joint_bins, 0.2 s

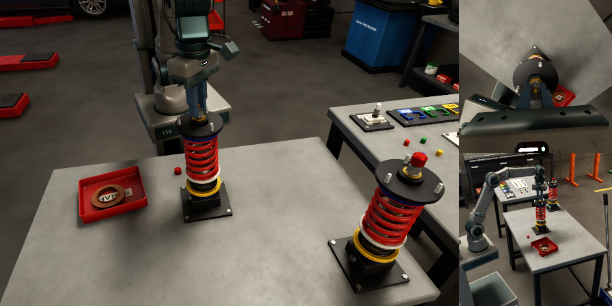R joints -1 25 -13 70 5 86 135, 596 -76 301, -1 0 -100, 55 -84 0, 18. Torso joints 371. Base. Camera 1134 -257 618, -71 34 -62, 43 90 0

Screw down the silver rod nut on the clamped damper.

123 129 120 127 132 129 171 0 128 128 128 128
